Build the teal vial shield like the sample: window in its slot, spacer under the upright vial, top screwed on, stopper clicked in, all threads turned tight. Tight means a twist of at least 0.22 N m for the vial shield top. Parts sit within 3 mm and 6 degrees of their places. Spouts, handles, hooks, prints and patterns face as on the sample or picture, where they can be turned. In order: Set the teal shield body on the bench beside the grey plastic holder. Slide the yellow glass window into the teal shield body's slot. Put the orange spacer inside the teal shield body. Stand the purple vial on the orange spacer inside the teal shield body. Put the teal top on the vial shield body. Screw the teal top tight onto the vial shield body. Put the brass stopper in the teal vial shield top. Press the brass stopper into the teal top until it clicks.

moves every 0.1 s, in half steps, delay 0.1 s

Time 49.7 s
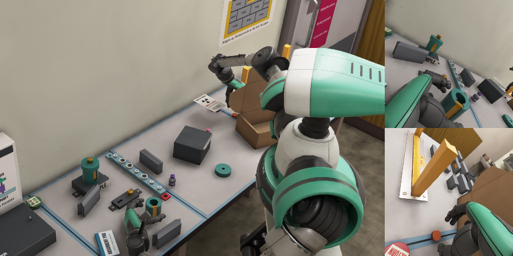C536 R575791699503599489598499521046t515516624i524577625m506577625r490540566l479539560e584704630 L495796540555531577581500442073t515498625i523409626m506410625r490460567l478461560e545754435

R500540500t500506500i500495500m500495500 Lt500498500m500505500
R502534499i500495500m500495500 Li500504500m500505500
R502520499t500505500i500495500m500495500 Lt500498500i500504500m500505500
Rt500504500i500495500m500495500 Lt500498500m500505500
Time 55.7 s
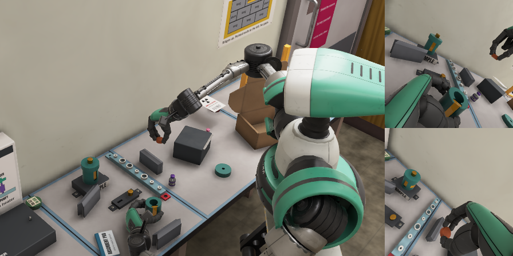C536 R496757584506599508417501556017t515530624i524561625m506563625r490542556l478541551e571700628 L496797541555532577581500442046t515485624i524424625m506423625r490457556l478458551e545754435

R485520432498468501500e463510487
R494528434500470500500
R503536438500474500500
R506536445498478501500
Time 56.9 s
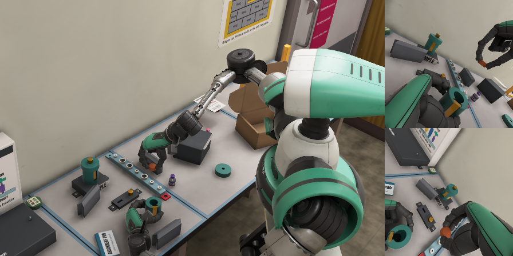C536 R494768561503600509403500524017t515530624i524561625m506563625r490542556l478541551e561705624 L496797541555532577581500442046t515485624i524424625m506423625r490457556l478458551e545754435

R508538444500478500500t500511497m500493497
R506538442500478500500
R508540444500476500500
R507536447498478501500
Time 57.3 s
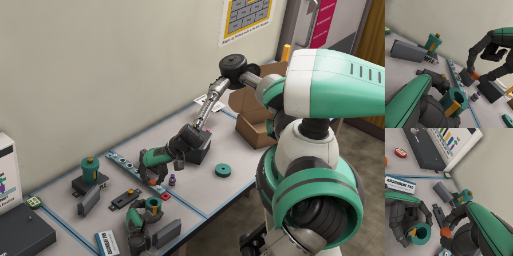C536 R495775551502600510401501510017t515530624i524561625m506563625r490542556l478541551e556708621 L496797541555532577581500442046t515485624i524424625m506423625r490457556l478458551e545754435

R507530455498482501500
R506520469498488501500
R503510485500494500500
R502502496
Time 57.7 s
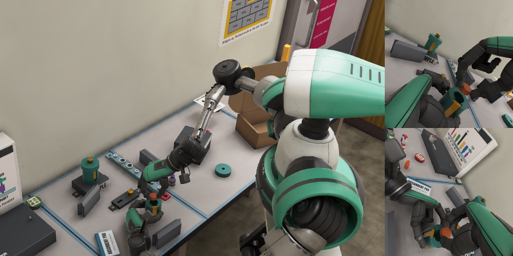C536 R496781544500600509400500499017t515530624i524561625m506563625r490542556l478541551e552712617 L496797541555532577581500442046t515485624i524424625m506423625r490457556l478458551e545754435

hold
hold
hold
hold
R501506502
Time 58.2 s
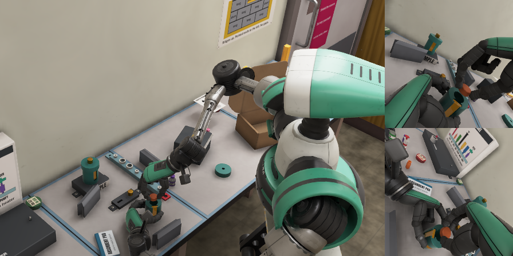C536 R497781544500600509400500499017t515530624i524561625m506563625r490542556l478541551e552712617 L496797541555532577581500442046t515485624i524424625m506423625r490457556l478458551e545754435

R504514502497500500500
R504518502
R501516502e499498498
R502514499
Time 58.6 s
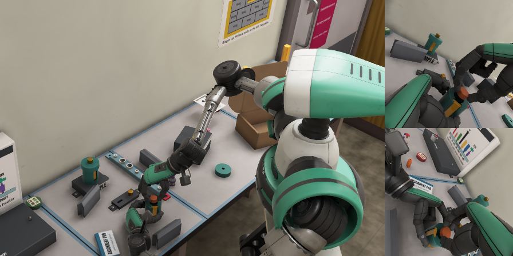C536 R497784544500600508400500499017t515530624i524561625m506563625r490542556l478541551e552713618 L496797541555532577581500442046t515485624i524424625m506423625r490457556l478458551e545754435

R500510497 Lt502488499
hold
R500502500
hold
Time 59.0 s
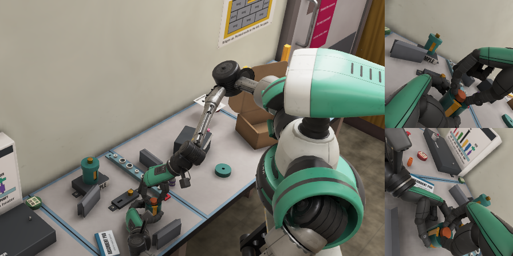C536 R497785544500600508400500499017t515530624i524561625m506562625r490542556l478541551e552713617 L496797541555532577581500442046t516485624i524424625m506423625r490457556l478458551e545754435

hold
Rt500506499i499497500m500497499
Rt501500500i500501500m500499500
Rt500499500m500501500
Rt500499500i500502500m500502500
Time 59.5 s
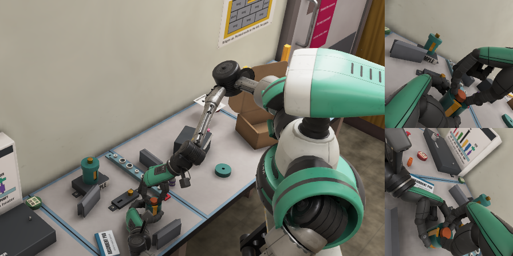C536 R497785544500600508400500499018t515529625i524561625m506563625r490542556l478541551e552713617 L496797541555532577581500442046t516485625i524424625m506423625r490457556l478458551e545754435

Rt500498500i500503500m500503500
Rt500497500i500503500m500503500
Rt500493500i500508500m500506500r500500503l500500502
Rt501493500i500509500r500499504l500499503
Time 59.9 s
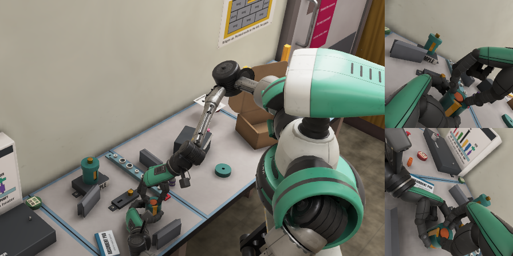C536 R497785544500600508400500499022t514528624i524564625m506566625r490542556l478541551e552713617 L496797541555532577581500442046t516485625i524424625m506423625r490457556l478458551e545754435

Rt501493500i500509501m500503500r500498507l501498506
Rt501497500i500507501l500499504
R500494500t500501500i500501500r500500504
R500482500i500497500r500500502l500500502
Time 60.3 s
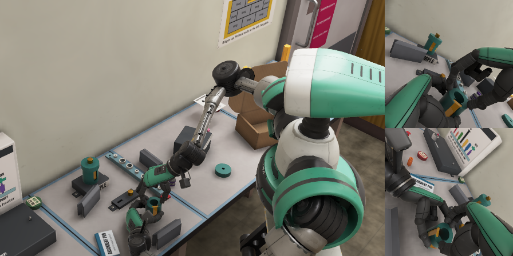C536 R497786544500600508400500499036t515521624i524574626m506570625r490540563l478540556e552713617 L496797541555532577581500442046t516485625i524424625m506423625r490457556l478458551e545754435

R500470506500498500500t500501500i500498500m500501500r500500502
R497462515500496500500i500499500
R500472537498488501500r500500502l500500502
R506492563497478500500
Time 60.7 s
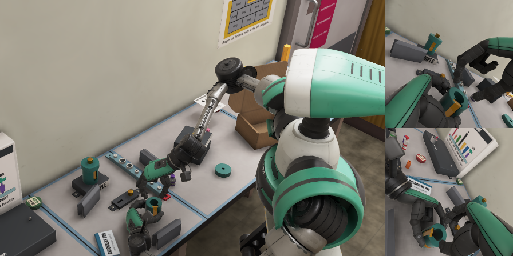C536 R497780546500600508400500497034t515522624i524571625m506571625r490541565l478540558e554711619 L496797541555532577581500442046t516485625i524424625m506423625r490457556l478458551e545754435

R519508581496472498500l501500501
R532514588496468498500
R543516589494466500500
R546516589496464498500
